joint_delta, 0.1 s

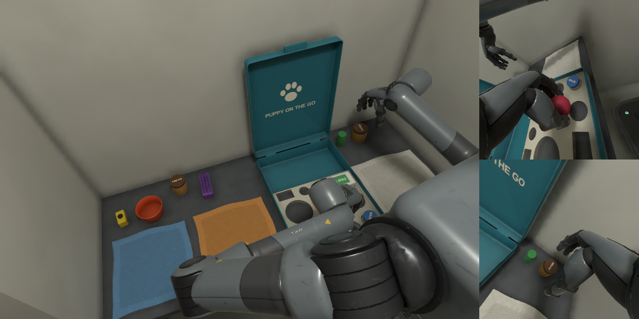R joints 4 26 -5 112 14 -78 23, 556 -324 178, 0 1 -100, 99 -14 -1, 80, tips 17 -2 124, 28 94 125, 6 95 125, -17 95 121. L joints 34 50 -83 133 24 -49 22, 311 -35 115, 1 0 -100, -26 97 0, 41, tips 16 -17 124, 26 -74 124, 6 -76 124, -14 -43 56. Torso joints 753. Base. Camera 6 382 930, 61 -23 -76, -44 -89 -9

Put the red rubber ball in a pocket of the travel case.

R500500500500500500500501t500500500i500500500m500500500r500500500 L501488484489500509480485t500493499i500503500m500504499r500500500
